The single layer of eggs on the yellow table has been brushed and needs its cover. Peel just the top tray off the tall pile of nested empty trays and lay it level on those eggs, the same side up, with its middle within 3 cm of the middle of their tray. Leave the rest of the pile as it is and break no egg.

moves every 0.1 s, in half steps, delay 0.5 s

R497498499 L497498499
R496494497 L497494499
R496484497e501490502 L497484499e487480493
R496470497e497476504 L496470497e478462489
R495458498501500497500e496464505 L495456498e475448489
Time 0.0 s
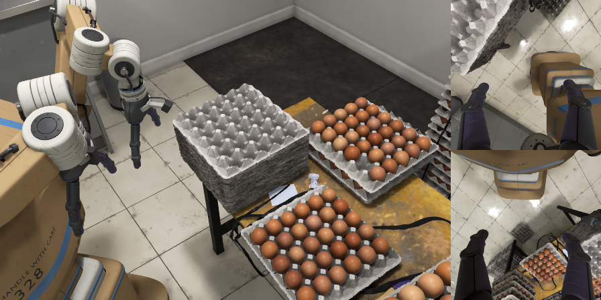C545 R428643365500600500520500598126t500426646i500574647e400605315 L439668427500600500480500402126t500575646i500426647e402602469

R495450498e498462505 L496448497499500498500e476444486
R497442499e499462507 L499440498e478442485
R497446499e498462505 L497444499e488446486
R497452499e494458506 L497450499e498452492
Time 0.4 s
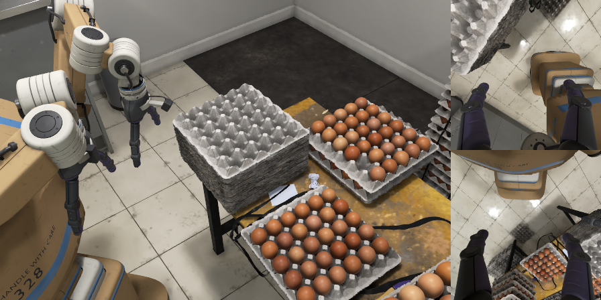C545 R428640365500600500520500598126t500426646i500574647e399603315 L439665427500600500480500402126t500575646i500426647e399598468

R497458499e490456503 L497458499e503456498
R496456497e490456503 L499456498e506456499
R498456497e492456502 L497456499e506456499
R498452497e490454503 L497452499e505454497
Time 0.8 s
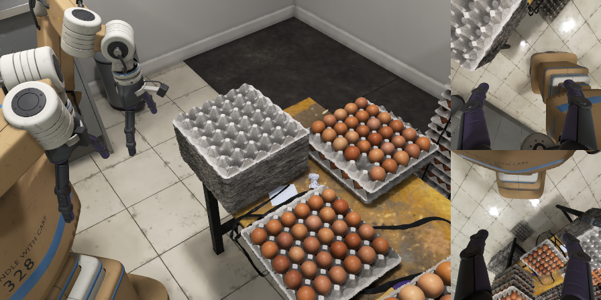C545 R428630365501600500520500598126t500426646i500574647e398595316 L439654427500600499480500402126t500575646i500426647e394587465

R499454498e493456504 L497454499e506456499
R497454499e495456503 L499454498e506456499
R497454499e493456504 L498454497e508454498
R498456497e492454502 L498454497e506456499
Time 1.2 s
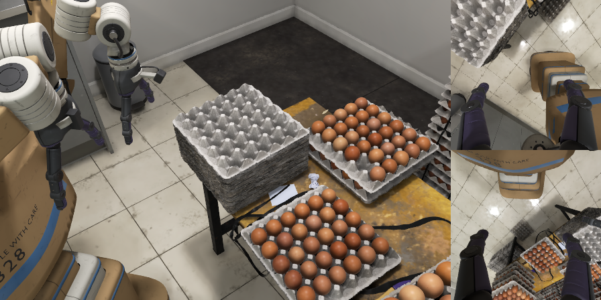C545 R428621365501600500520500598126t500426646i500574647e396585316 L439645427500600499480499402126t500575646i500426647e394578465

R498456497500500500500e490454503 L497454499e506456499
R498456497e492456502 L497454499e505456497
R499460498e492456502 L499460498e508458498
R499468498e492454502 L499468498e513460502
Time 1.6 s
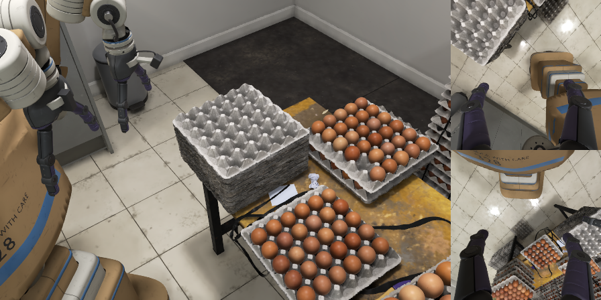C545 R428612365501600500520500598126t500426646i500574647e394575316 L439636427500600499480499402126t500575646i500426647e395569465

R499482498500500500500e497472502 L499482498e514476504
L497492499500500500500
hold
hold
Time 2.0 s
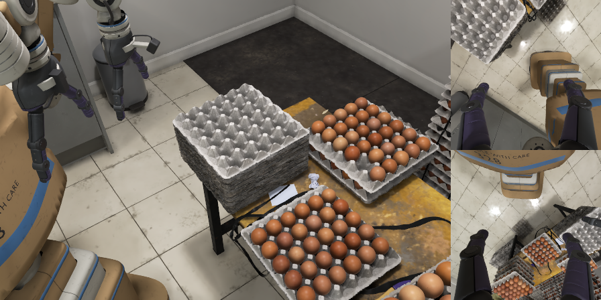C545 R428604365500600500520500598126t500426646i500574647e392566316 L439628427500600499480500402126t500575646i500426647e395560465

L496496497
hold
L497496499
L502494503499498498500
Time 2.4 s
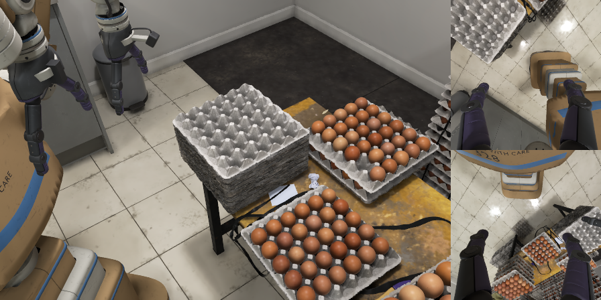C545 R429602365500600500520500598126t500426646i500574647e391562317 L439626427500600499480499402126t500575646i500426647e397557466

L508492514499494494500
L513490527497490490500
L516488541493486488500e472510527
L520488553491482484500e462516535
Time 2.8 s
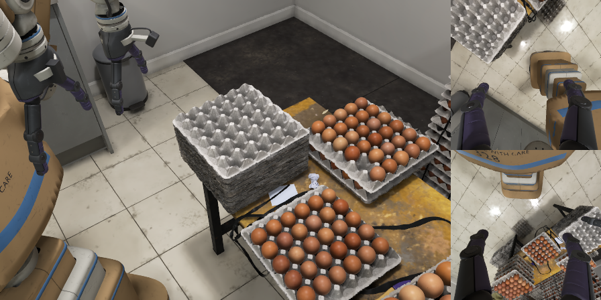C545 R429602365500600500520500598126t500426646i500574647e391562317 L439626427500600499480499402126t500575646i500426647e396557466

L521488564489480481500e457522542
L523490574488478479500e456530549
L522494586487476477500e453540556
L518504591486474478500e452550558
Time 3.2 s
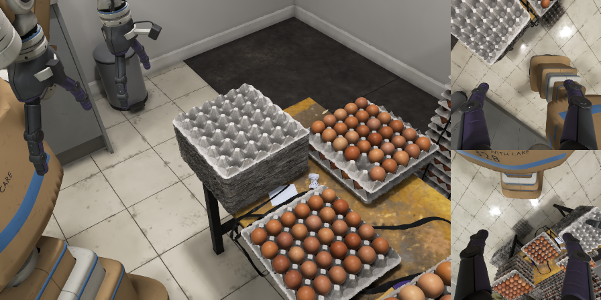C545 R429602365500600500520500598126t500426646i500574647e391562317 L442625432506600497486497401126t500575646i500426647e393559470

L515516592484474479500e455560559
L515530592484474479500e458572560
L513546585484478484500e469580556
L513560573485482485500
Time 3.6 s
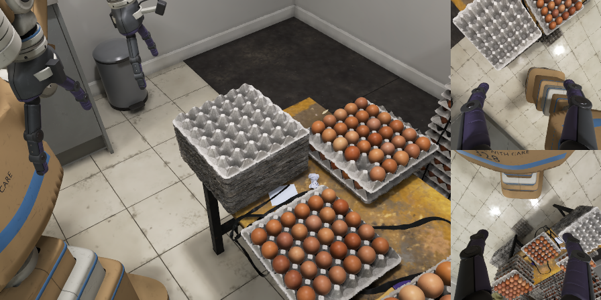C545 R429602365500600500520500598126t500426646i500574647e391562317 L448623447521597489501489401126t500575646i500426647e384565480

L517574559487486489500
L520582539489492492500e505592543
L523588521491496496500e520592537
L528590505495502496500e534592529
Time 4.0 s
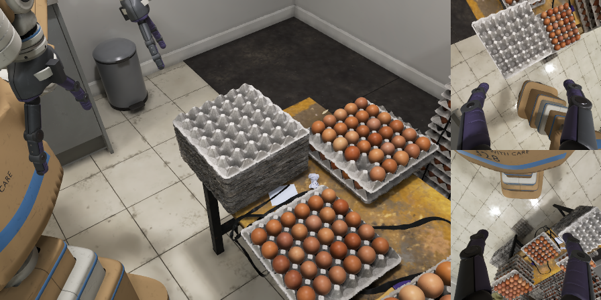C545 R429602365500600500520500598126t500426646i500574647e391562316 L452631468537591480516473405126t500575646i500426647e375580492

L533586489501508497500e546582520
L536580473503514498500e557572512
L538572465509516500500e565558505
L539560463514518497500e564546501
